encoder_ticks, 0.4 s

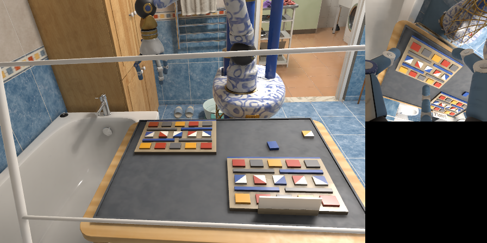R joints 30 13 -32 99 8 70 -155, 288 -352 224, 0 0 -100, -3 100 0, 103, tips 0 -59 147, 51 30 147, -52 30 147. Torso joints 471. Base. Camera 1231 -101 593, -84 -14 -52, -12 99 -8
2384,2198,1678,3174,2136,2844,279,103,0,-59,147,51,30,147,-52,30,147,471,0,0,2048

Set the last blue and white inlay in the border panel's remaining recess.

done
